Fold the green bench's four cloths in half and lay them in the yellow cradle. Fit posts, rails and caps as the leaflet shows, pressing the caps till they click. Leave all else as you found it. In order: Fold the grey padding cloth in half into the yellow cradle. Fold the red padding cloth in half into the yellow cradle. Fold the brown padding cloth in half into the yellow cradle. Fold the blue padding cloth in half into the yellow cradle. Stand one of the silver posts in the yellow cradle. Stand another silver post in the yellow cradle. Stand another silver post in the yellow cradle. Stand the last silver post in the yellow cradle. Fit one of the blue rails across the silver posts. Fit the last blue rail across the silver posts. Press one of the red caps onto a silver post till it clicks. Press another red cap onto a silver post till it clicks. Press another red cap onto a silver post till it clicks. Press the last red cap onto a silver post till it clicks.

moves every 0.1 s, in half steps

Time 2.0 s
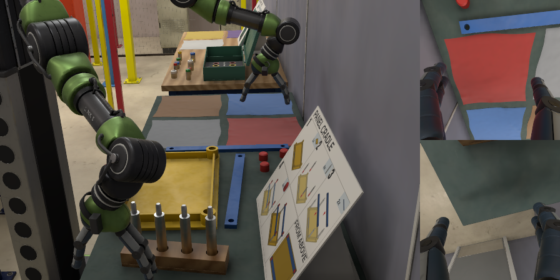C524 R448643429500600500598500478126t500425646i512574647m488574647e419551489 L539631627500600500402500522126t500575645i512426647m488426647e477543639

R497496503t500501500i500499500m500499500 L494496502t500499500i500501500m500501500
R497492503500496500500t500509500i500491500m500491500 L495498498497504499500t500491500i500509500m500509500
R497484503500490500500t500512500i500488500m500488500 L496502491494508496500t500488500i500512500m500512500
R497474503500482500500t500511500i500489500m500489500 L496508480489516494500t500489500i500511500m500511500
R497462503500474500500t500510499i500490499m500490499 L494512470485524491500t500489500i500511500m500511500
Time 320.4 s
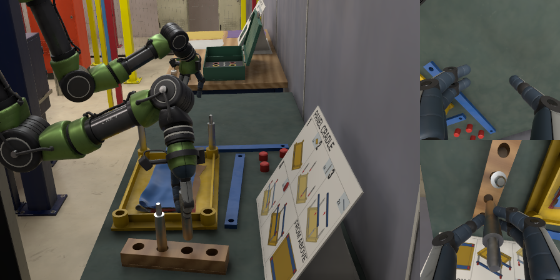C524 R481633464500600500477501597012t500485645i512514647m488515646e394603486 L477635650500600500561500579060t500539645i512462646m488462647e390606605

R514482553500490500500
R518490568500488500500
R521494580500484500500
R525496591502480499500
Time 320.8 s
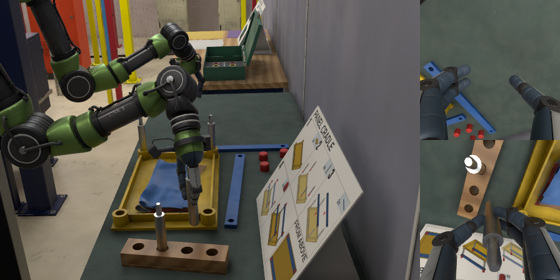C524 R484632475500600499470501595012t500485645i512514647m488515646e396603488 L477635650500600500561500579060t500539645i512462646m488462647e390606605

R527496595502478499500
R525498589502478499500
R520500578500482500500
R516502565500486500500
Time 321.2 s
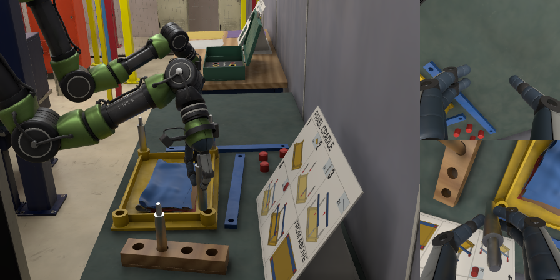C524 R489632490500600499459501591012t500485645i512514647m488515646e399601493 L477635651500600500561500579060t500539645i512462646m488462647e390606605

R514504553500490500500
R508506540502492499500
R506506530502494499500
R504504520
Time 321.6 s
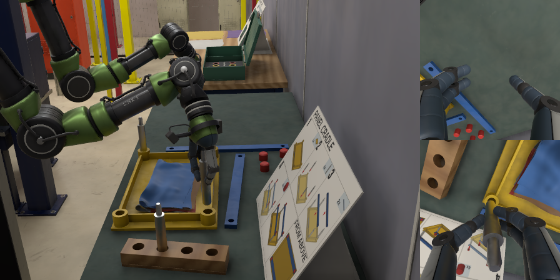C524 R491633497500600500455500589012t500485645i512514647m488515646e401601495 L477636651500600500561500579060t500539645i512462646m488462647e390606605

R502504510
R500502504
hold
hold
hold
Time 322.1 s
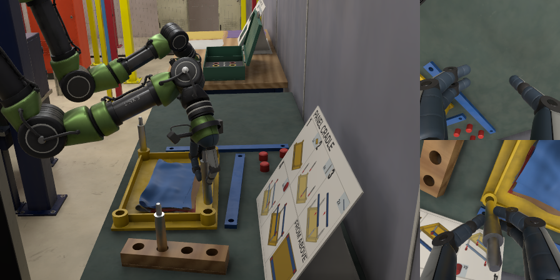C524 R491634498500600500455500589012t500485645i512514647m488515646e401600496 L477635651500600500561500579060t500539645i512462646m488462647e390606605

hold
R497502497
R498508494501500502500
R498510494
R500510494502500504500
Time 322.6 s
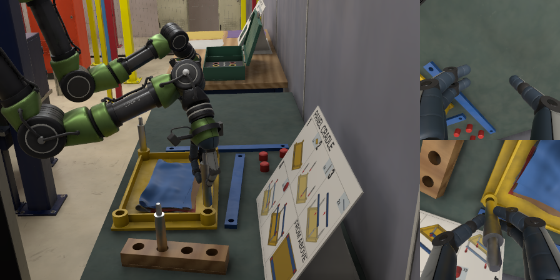C524 R491635497500600500455500589012t500485645i512514647m488515646e401600495 L477635651500600500561500579060t500539645i512462646m488462647e390606605

R498508494
R498508494
R497506497503500501500
R497504497
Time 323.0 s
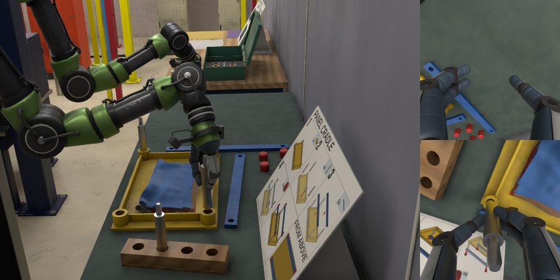C524 R491637497498600501455498589012t500485645i512514647m488515646e401600495 L477635651500600500561500579060t500539645i512462646m488462647e390606605

R497504499
R497504499
R497506499
R499506498
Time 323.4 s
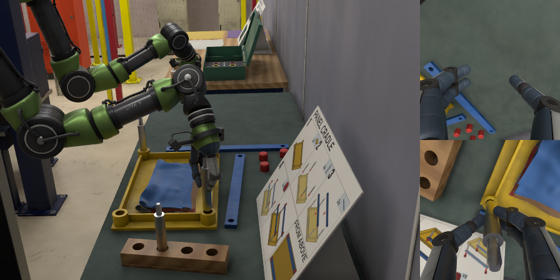C524 R491638497498600502455498589012t500485645i512514647m488515646e401600495 L477635651500600500561500579060t500539645i512462646m488462647e390606605

R499508498
R499508498
R497510499
R497512499
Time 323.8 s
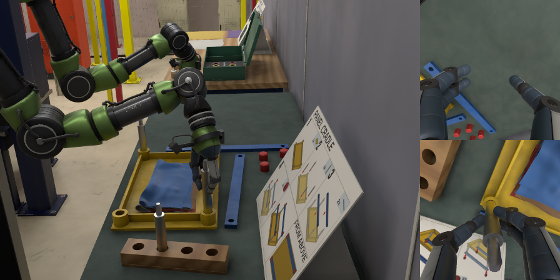C524 R491640497498600502455498589012t500485645i512514647m488515646e401600495 L477635651500600500561500579060t500539645i512462646m488462647e390606605

R497512499
R497512499
R497512499
R497512499
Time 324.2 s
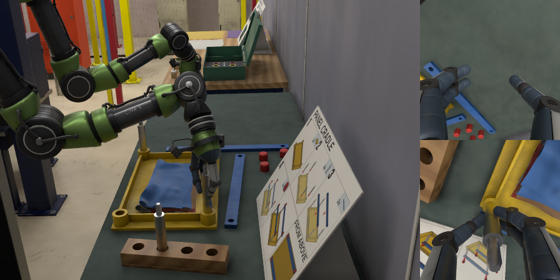C524 R491642497498600502455498589012t500485645i512514647m488515646e401601495 L477635651500600500561500579060t500539645i512462646m488462647e390606605

R497512499
R497512499
R497512499
R497512499
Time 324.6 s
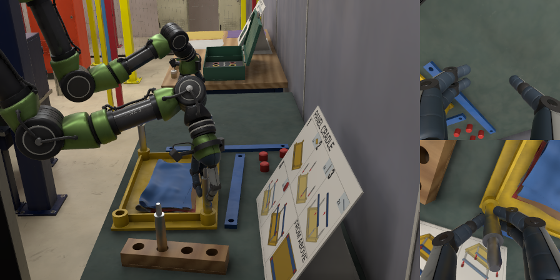C524 R491645497498600502455498589012t500485645i512514647m488515646e400601495 L477635651500600500561500579060t500539645i512462646m488462647e390606605

R497512499
R497512499
R497512499
R497510499
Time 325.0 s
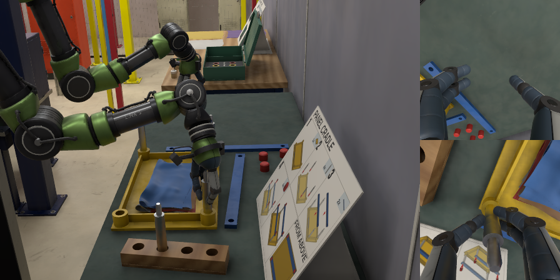C524 R491647497498600502455498589011t500485645i512514647m488515646e400601495 L477635651500600500561500579060t500539645i512462646m488462647e390606605

R497508499
hold
hold
R499498498
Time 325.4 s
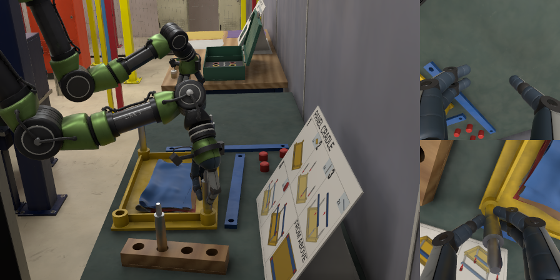C524 R491647497499600501454498589011t500485645i512513646m488515646e400601495 L477635651500600500561500579060t500539645i512462646m488462647e390606605

hold
hold
R497500499
hold
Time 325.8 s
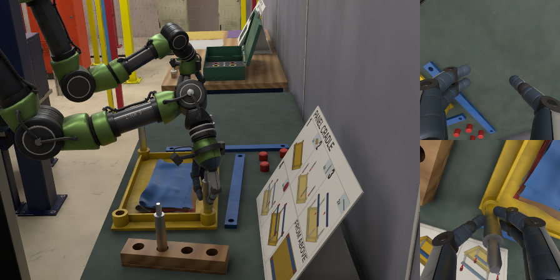C524 R491647497498600502455498589011t500485645i512513646m488515646e400601495 L477636651500600500561500579060t500539645i512462646m488462647e390606605

hold
R497498499t500509497i500492497m500492497
R497494499t500502499i500498499m500498499
Rt500499500i500501500m500501500
Rt500498500i500502500m500502500
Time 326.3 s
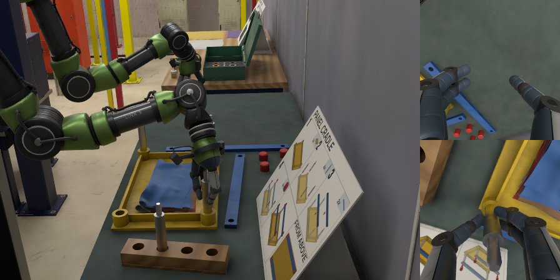C524 R491646497498600502455498589014t500484645i512515647m488516646e400601495 L477636651500600500561500579060t500539645i512462646m488462647e390606605

Rt500497500i500503500m500503500
Rt500495500i500507500m500505500
Rt500487500i500513500m500512500
Rt500489500
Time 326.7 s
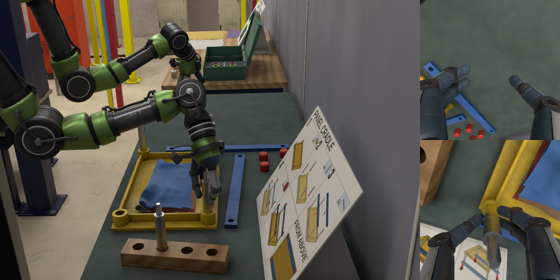C524 R491646497498600502455498589027t500478645i512522647m488522647e400601495 L477635651500600500561500579060t500539645i512462646m488462647e390606605

hold
Rm500503500
hold
R497496499
R497488499
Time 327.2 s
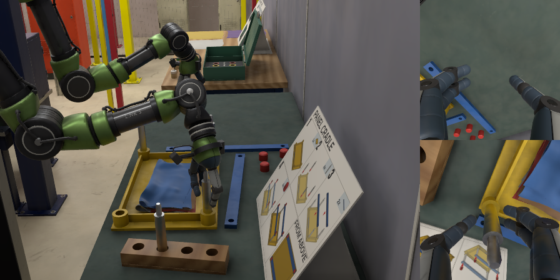C524 R491646497498600502455498589041t500470645i512529647m488529647e400601495 L477635651500600500561500579060t500539645i512462646m488462647e390606605

R497476499
R499462498
R499452498
R499442498
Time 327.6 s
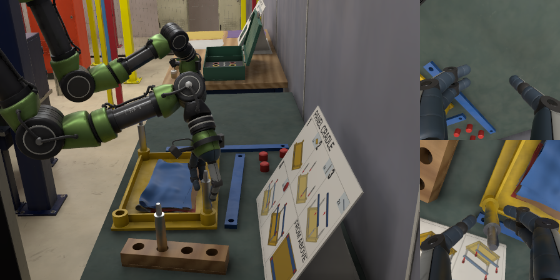C524 R491641497498600502455498589042t500470645i512529647m488529647e401601495 L477635651500600500561500579060t500539645i512462646m488462647e390606605

R497434499
R497430499
R497430499
R497436499
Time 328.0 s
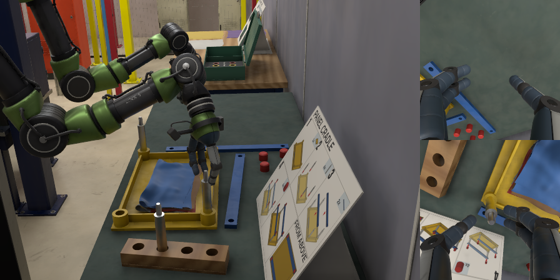C524 R491630497498600502455498589042t500470645i512529647m488529647e403600495 L477635651500600500561500579060t500539645i512462646m488462647e390606605

R497448499
R497466499
hold
hold
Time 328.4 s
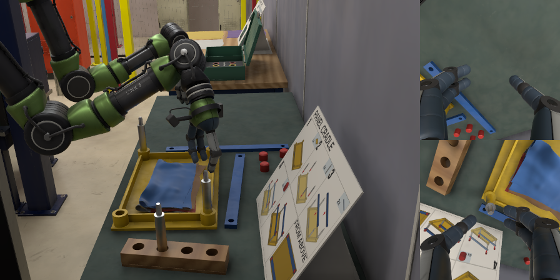C524 R491623497498600502455498589042t500470645i512529647m488529647e405599496 L477635651500600500561500579060t500539645i512462646m488462647e390606605

R499498498
hold
hold
hold
R492498492499498498500
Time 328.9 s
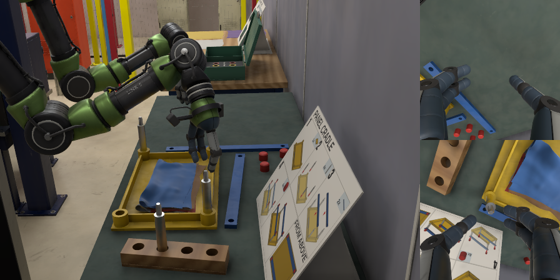C524 R491623497498600502455498589042t500470645i512529647m488529647e405599496 L477635651500600500561500579060t500539645i512462646m488462647e390606605

R487498486
R478498474497496499500
R470498465497494499500
R463498453497492499500
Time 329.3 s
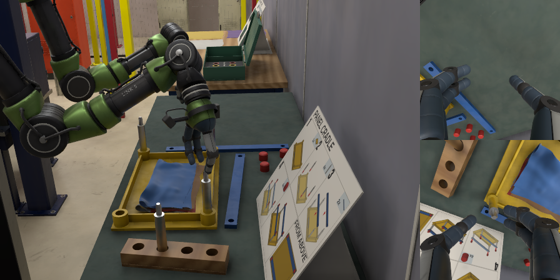C524 R489623494499600500453499588042t500470645i512529647m488529647e402600494 L477636651500600500561500579060t500539645i512462646m488462647e390606605

R455500445499490498500
R449500437499490498500
R444500430499488498500
R435500417499488498500
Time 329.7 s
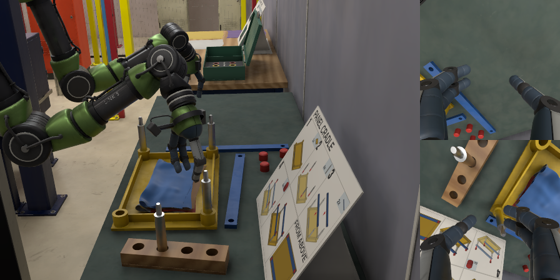C524 R481623484500600500448500585042t500470645i512529647m488529647e394603491 L477635651500600499561501579060t500539645i512462646m488462647e390606605

R428502407500484500500
R428506407500484500500
R436508416500486500500
R456512438500494500500
